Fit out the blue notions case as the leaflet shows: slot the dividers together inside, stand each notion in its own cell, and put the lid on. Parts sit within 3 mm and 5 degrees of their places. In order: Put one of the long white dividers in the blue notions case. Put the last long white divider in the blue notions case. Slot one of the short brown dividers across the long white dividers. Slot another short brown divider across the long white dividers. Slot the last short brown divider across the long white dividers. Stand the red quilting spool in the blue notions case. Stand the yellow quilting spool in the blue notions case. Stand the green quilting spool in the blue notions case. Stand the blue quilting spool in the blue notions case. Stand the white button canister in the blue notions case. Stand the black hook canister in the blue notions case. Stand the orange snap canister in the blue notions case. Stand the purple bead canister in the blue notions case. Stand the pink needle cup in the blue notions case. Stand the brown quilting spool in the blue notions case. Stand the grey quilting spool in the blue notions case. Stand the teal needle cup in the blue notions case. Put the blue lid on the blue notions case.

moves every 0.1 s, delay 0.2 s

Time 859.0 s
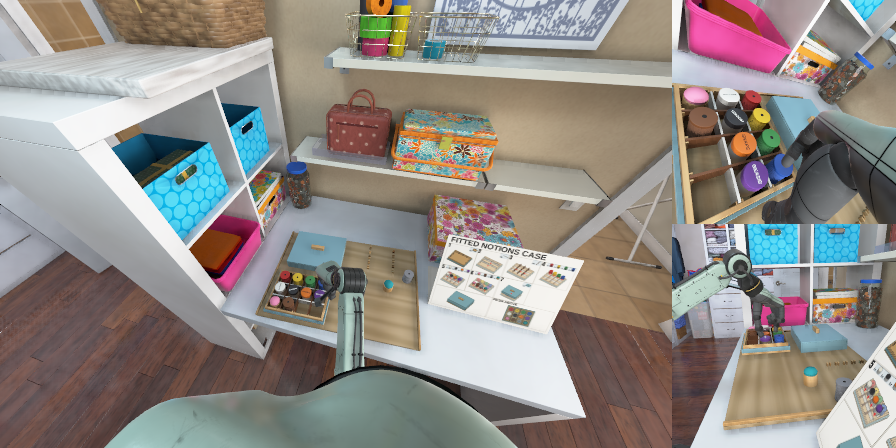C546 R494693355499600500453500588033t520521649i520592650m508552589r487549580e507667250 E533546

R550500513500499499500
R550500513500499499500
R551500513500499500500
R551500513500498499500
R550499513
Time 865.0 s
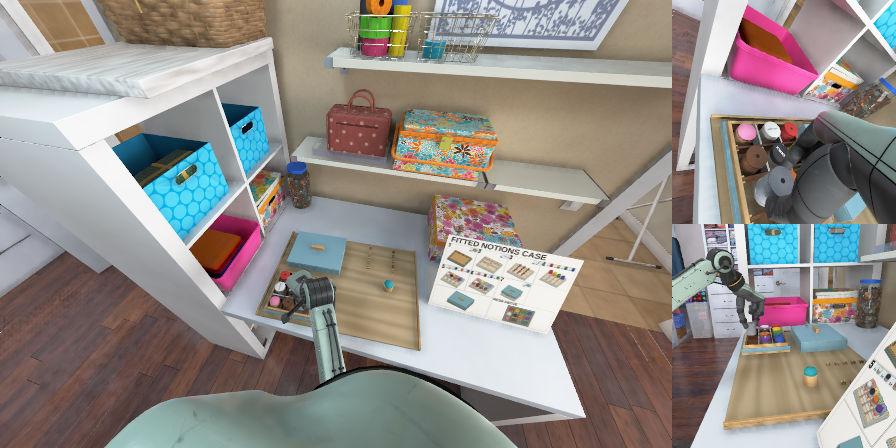C546 R468691341501600500446501584021t519528648i520581650m508554576r487552567e506667242 E533546

hold
hold
R500506500
R500513500
R500517500
R500517500t502508499i501493498
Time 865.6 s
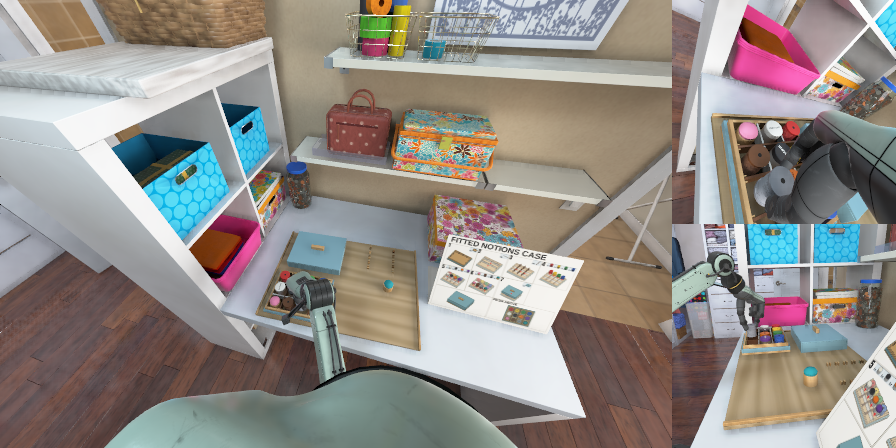C546 R467694342500600500445500584021t519528648i520581650m508554576r487552567e506667241 E533546

R501514500t500503500i500498500
R501510500t499500500i500501500
R500506500t500499500
hold
Rt500499500i500501500
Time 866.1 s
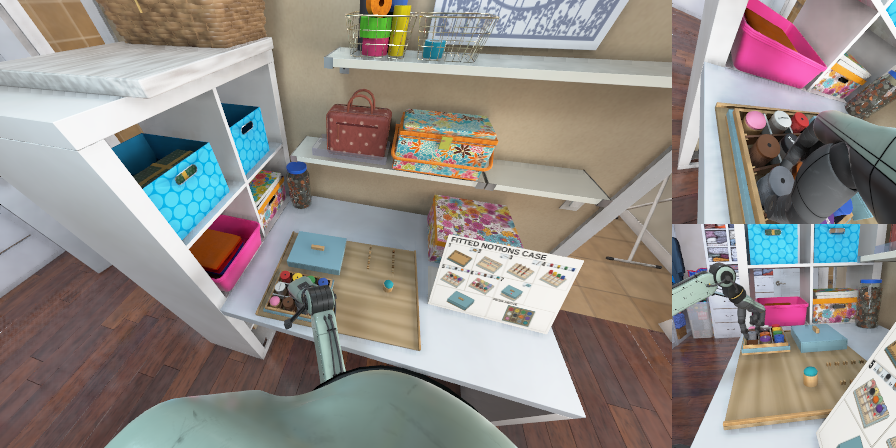C546 R468701342500600500445500584022t519527649i520583650m508554576r487552567e507667239 E533546

Rt500497500i500503500
Rt500493500i499509500m500499504r500498504
Rt500492500m500499508r500497507
Rt500495500i500507500m500498509r500497508
Rt500499500i500505500m500500507r500499507
R500499500t500502500m500500505r500500505
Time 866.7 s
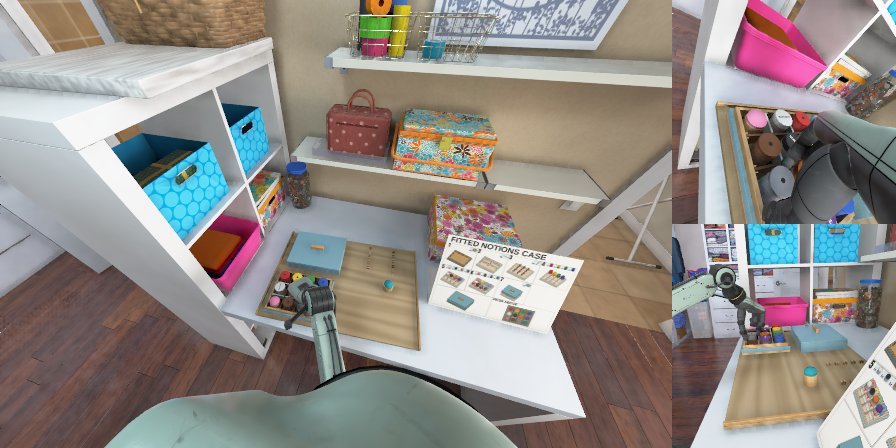C546 R468701342500600500445500584033t519519649i519590650m508552582r487549572e507667239 E533546

R501493500r500500503
R504486501i500499500m499500502r500500502
R516483504
R530485508
R540491512500499500500
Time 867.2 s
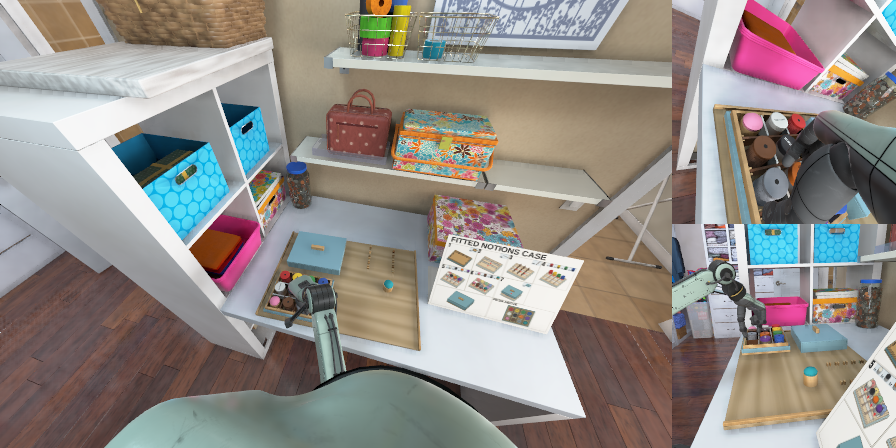C546 R471696343500600500445500584033t519521649i519592650m508552589r487549579e507667240 E533546

R546497513
R549500513
R549501513
R548500514
R548500514
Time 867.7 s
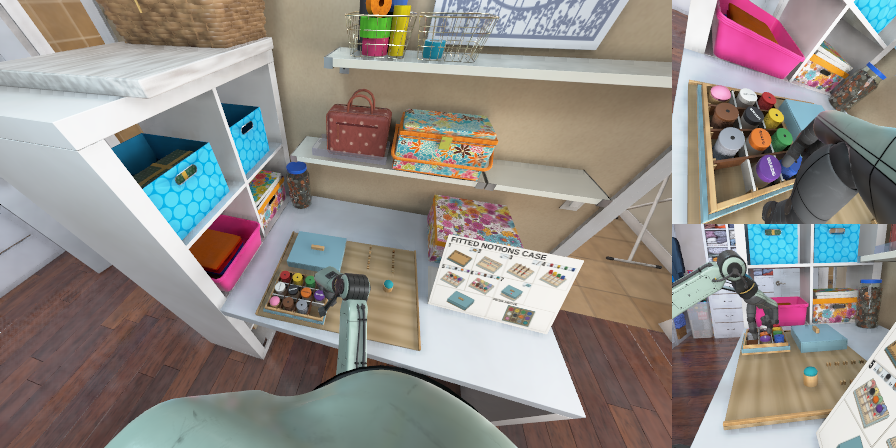C546 R496694349499600501445499583033t519521649i519592650m507552589r487549580e507667247 E533546

R549500514
R548500513
R548500513
R548500513
R549500514
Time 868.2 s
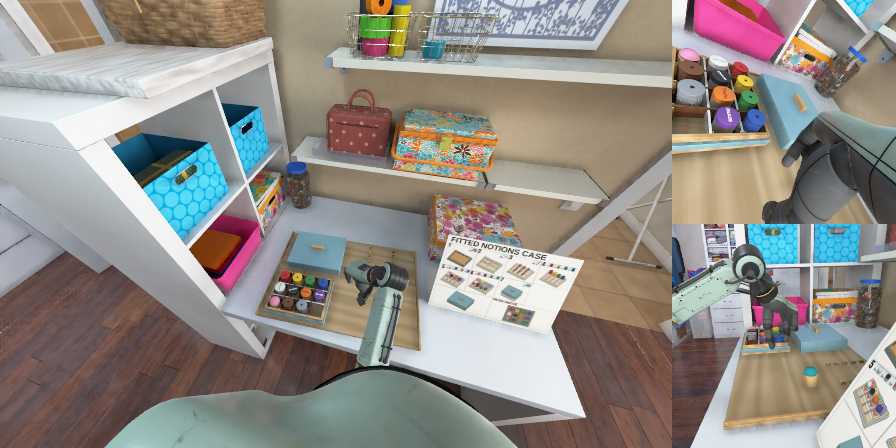C546 R523694357499600500445499583033t519521649i519592650m507552589r487549580e514665259 E533546

R548500513
R546500513
R541500512
R530501508
R519502505
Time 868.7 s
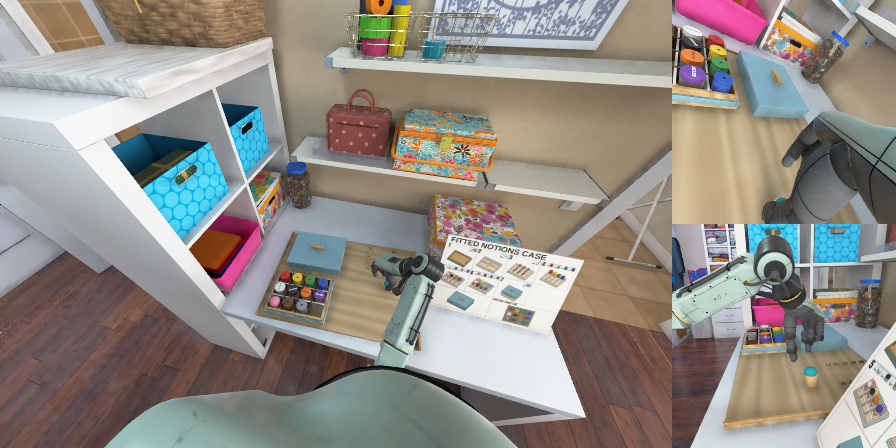C546 R548694364499600500445499583033t519521649i519592650m507552589r487549580e526660272 E533546

R508502502
hold
hold
R500500500
R500501500
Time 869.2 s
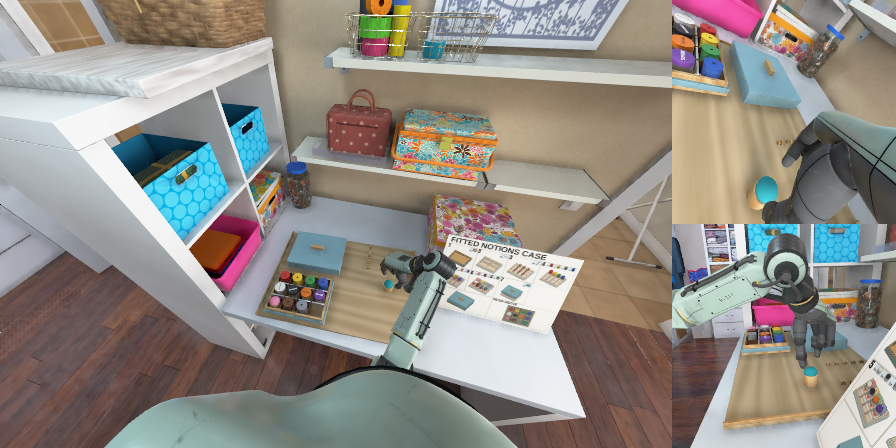C546 R554695366500600500445500583033t519521649i519592650m507552589r487549580e529659274 E533546

R500507501
R499514501t500501500i500498500
R499519500t500505500i500495500
R500519500500500500500i500495500
R500514500t500504500i500495500
R500508500t500504500i500495500
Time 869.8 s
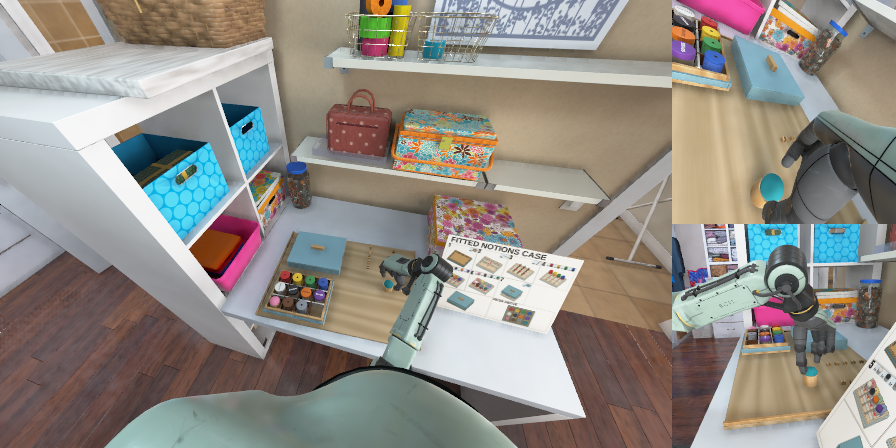C546 R553700366500600500445500583030t519522649i520591650m507552589r487549580e528660273 E533546

Rt500504500i500495500
Rt500504500i500494500
R500500500t500504500i500494500
Rt500500499i500498500
Rt500504499i500495499r500500499
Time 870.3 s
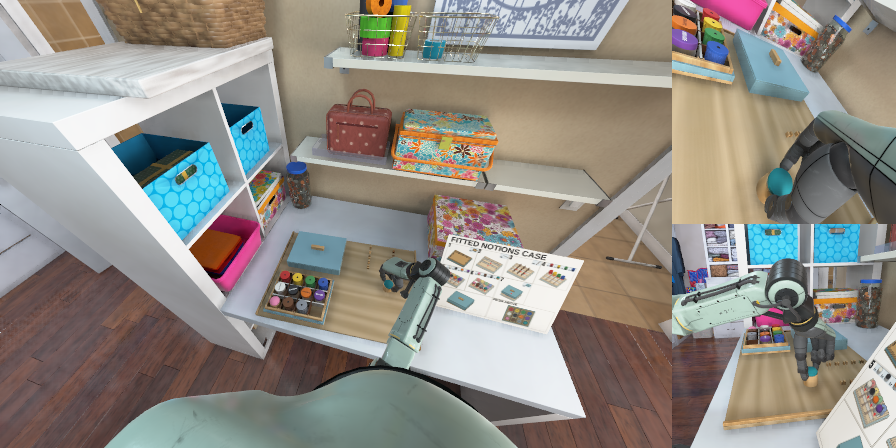C546 R553705366500600500445500583020t519528649i520583650m507552589r487549580e528660273 E533546

Rt500508499i501492498m501500497r500500497
R500499500t501511498i502490497m501500496r500500496
R500491500m500500496
R500482500t501511498i501490498m500500496r500500497
R497471499m500500496r500500497
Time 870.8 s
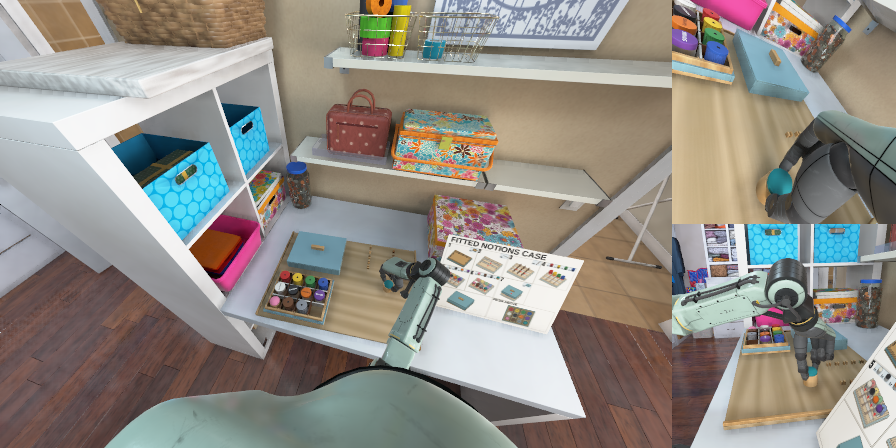C546 R553704366500600500445500583018t519530649i521581650m508552586r487549576e528660273 E533546

R491465497m500500496r500500497
R480467493m500500496r500501497
R468473488
R459482485m500500497r500501497
R454491483
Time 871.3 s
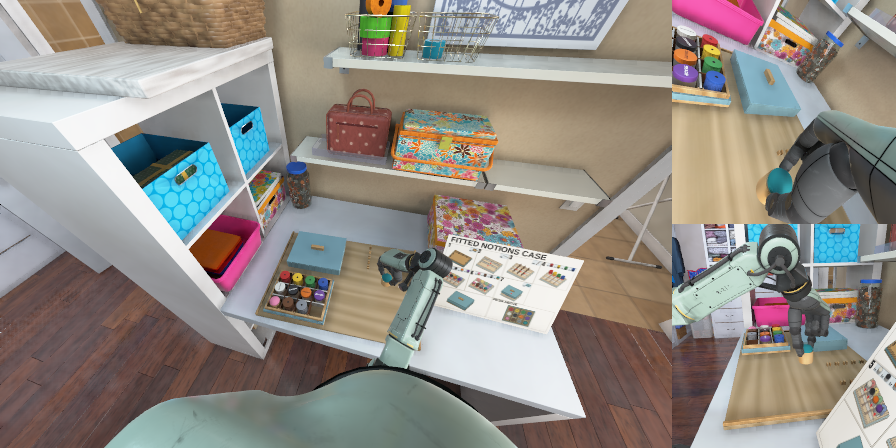C546 R545687363500600501445500583017t519530649i520581650m508552579r487550571e525661271 E533546

R451497482m500501498r500501497
R450500482
R449501481
R449500481
R450500481
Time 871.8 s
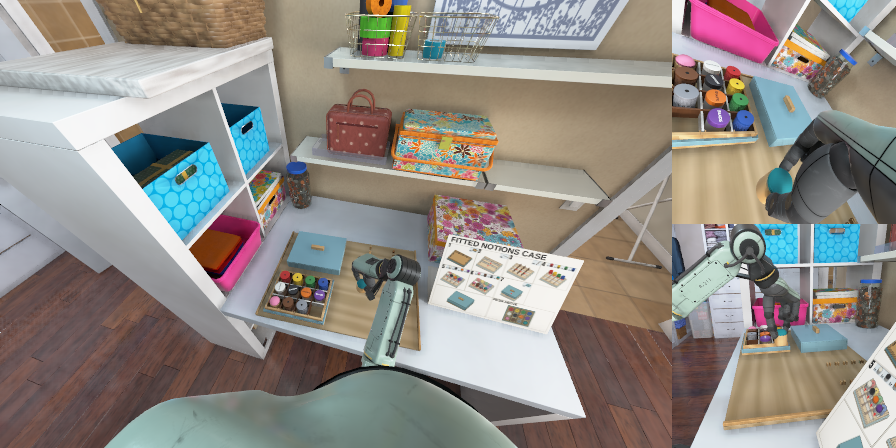C546 R521684354501600500445500583018t520530649i520581650m508553576r487551568e515665261 E533546

R451501482
R452502482
R454503483
R458508484
R465514487
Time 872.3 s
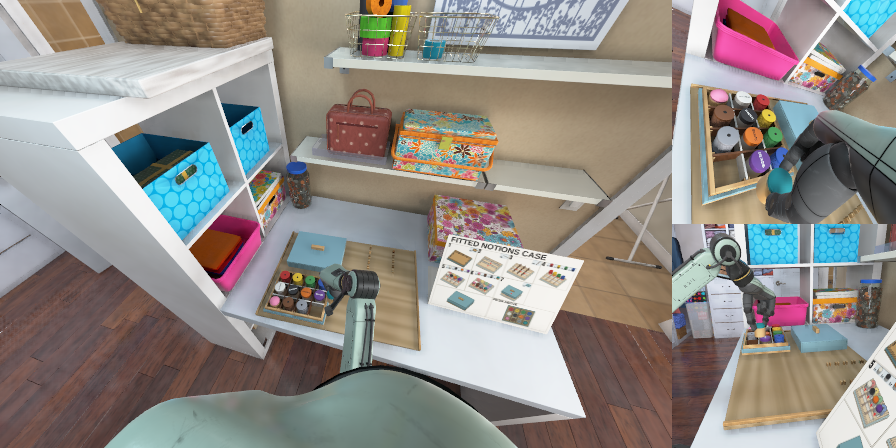C546 R493685343501600500445500583018t520530649i520581650m508553576r487551567e507667247 E533546

R479517492
R492517497
R499511500
hold
hold
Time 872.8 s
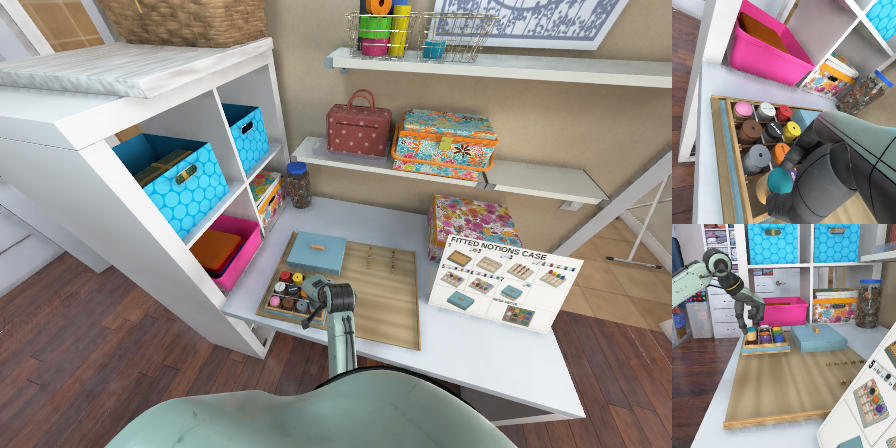C546 R480693339500600500445500583018t520530649i520581650m508553576r487551567e507667237 E533546

hold
R501506499
R502512499
R501516500
R500516500
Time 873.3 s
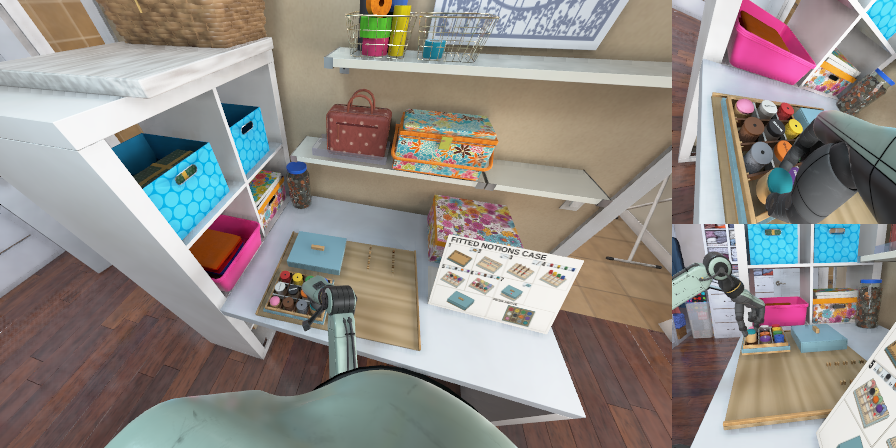C546 R481695338500600500445500583017t520531649i520581650m508553576r487551567e507667235 E533546

R500512500
R500507500t501507499i501492499m500501499r500501500
Rt500502500i500498500m500501500r500501500
Rt500499500i500501500m500499500r500499500
Rm500499501r500499500
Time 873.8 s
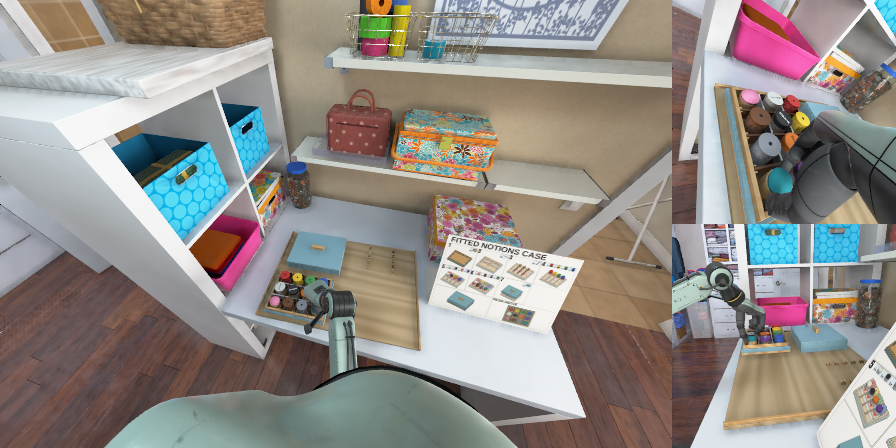C546 R481701339500600500445500583018t520530649i520581650m508554576r487551567e507667234 E533546

Rt500499500i500501500
hold
Rt500497500i499503500
Rt500493499i499507499m500500504r500499503
Rt500491499i500509499m500500507r500499506
Rt500495500i500506500m500499508r500500508
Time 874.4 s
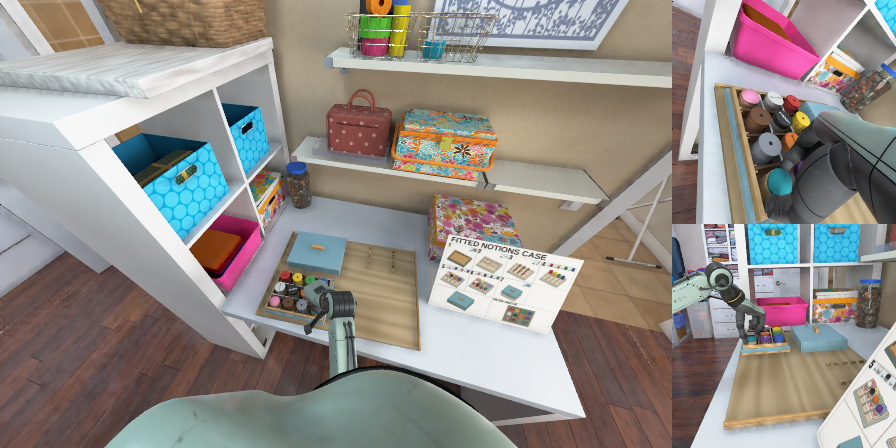C546 R481701339500600500445500583023t519527649i520585650m508553577r487551568e507667234 E533546

Rm500500507r500499507
R500498500t500499500i500501500m500500505r500499506
R500491500t500496500i500504500m500500504
R500483500t500492500i500508500
R500474499t500491500i500508500
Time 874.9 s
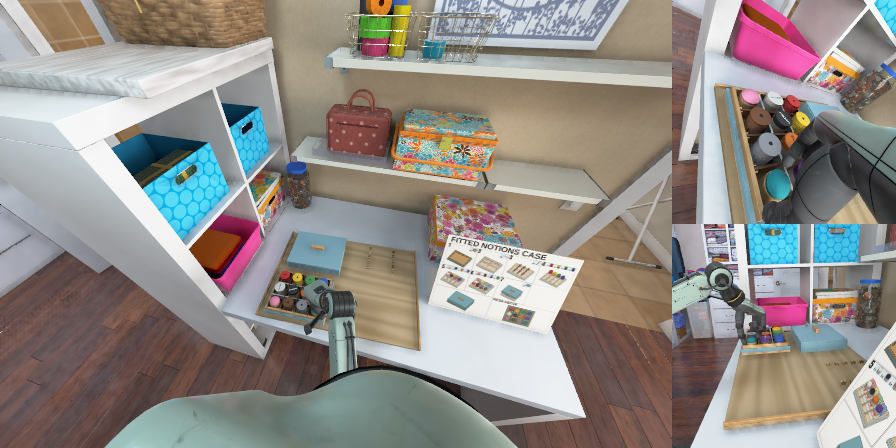C546 R481700339500600500445500583034t519520648i519592650m508552588r487549579e507667234 E533546

R500469499
R500467500
R500467501i500501500
R500467501
R500467501
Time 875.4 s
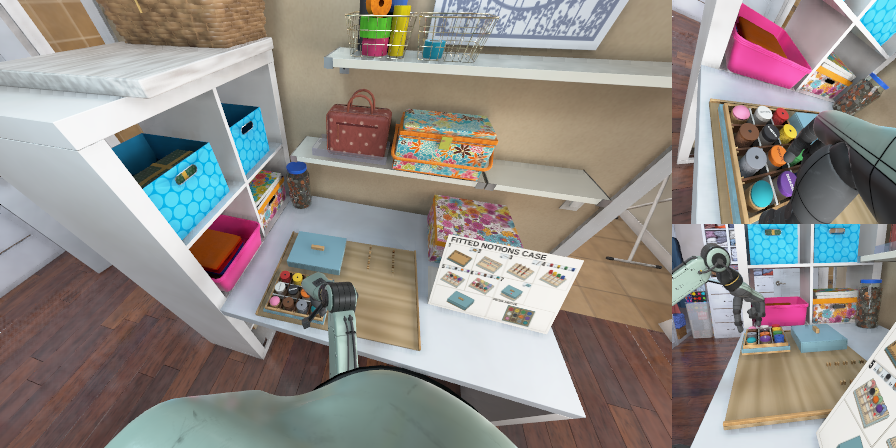C546 R481685338500600500445500583047t519510648i519601650m508552590r487549579e506667241 E533546

R500467506499498500500
R499469515499495500500
R499480532500490500500
R499493547500486500500
R499499553499484500500
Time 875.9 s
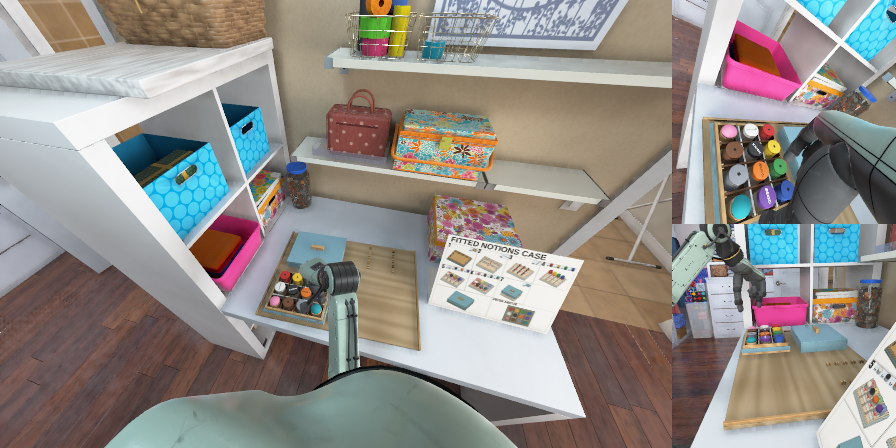C546 R481667343500600501440500580048t519510648i519601650m508552590r487549579e506665260 E533546

R498499553500483500500
R498499552501484501500
R498499551501484501500
R499500547501485500500
R499500544501486500500
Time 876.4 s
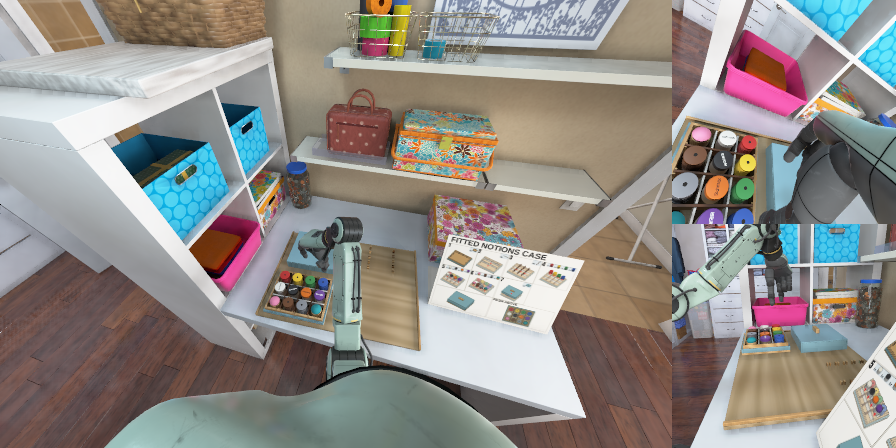C546 R480666372500600499418500558048t519510648i519601650m508552590r487549579e507654290 E533546

R499500541501487500500
R499500538501489500500
R499500535501490501500
R499502533502490501500
R499507528502492500500
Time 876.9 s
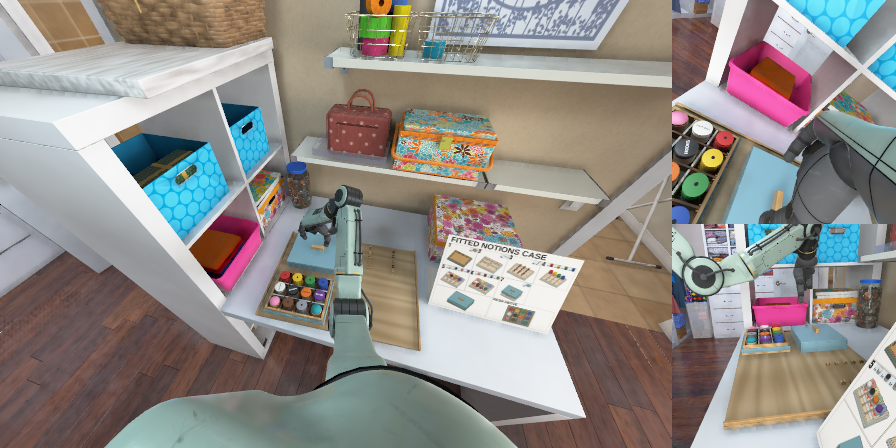C546 R479666393500600498407501537048t519510648i519601650m508552590r487549579e508642308 E533546

R499511524501493500500
R499514521501493500500
R500521513
R501530505
R501535500
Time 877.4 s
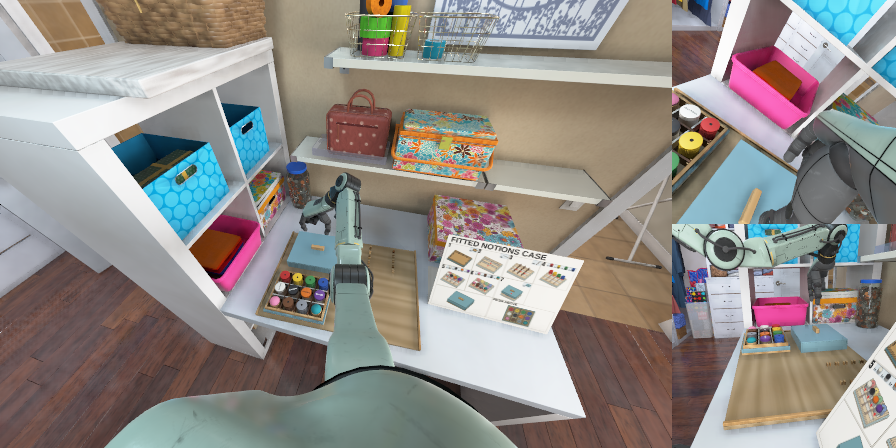C546 R478671409499600499402500520048t519510648i519601650m508552590r487549579e508625324 E533546

R500534499
R500529499
R500521500
R500511500
R500503500
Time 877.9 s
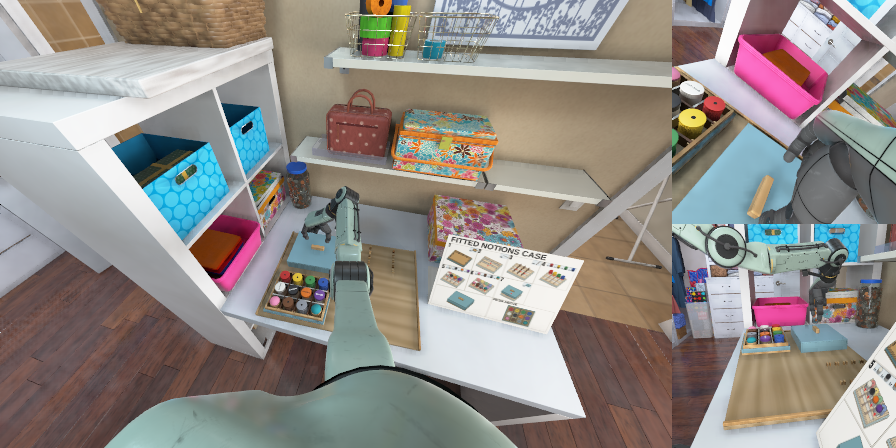C546 R478687409499600499402500520048t519510648i519601650m508552590r487549579e508626323 E533546

hold
hold
R500508500500499499500
R501516500t500503500i500498500
R501519500t500507500i500495500
